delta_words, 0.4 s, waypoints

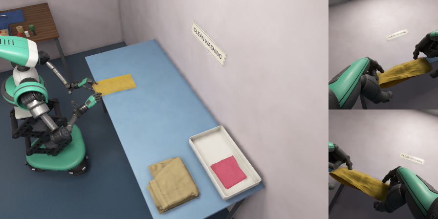R -501 1536 1383, 54 46 71, 46 -86 21, 38, tips 15 9 124, 15 80 125, 6 44 74, -10 40 66, -22 40 59. L -558 1538 1504, 89 46 -3, -45 87 -21, 38, tips 15 -9 124, 16 -80 125, 6 -43 74, -10 -40 66, -21 -39 59. Base. Camera 2320, 2 77 63, 100 -2 0

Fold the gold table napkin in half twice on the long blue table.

R left 4 up 2 near 1 tipaway 4 tipright 8 open 2t500501500i500503500m500500500r500500500l500500500 L left 5 down 1 near 3 tipaway 4 tipright 8 close 2t500500500i500503500m500500500r500500500l499500500 B500500500
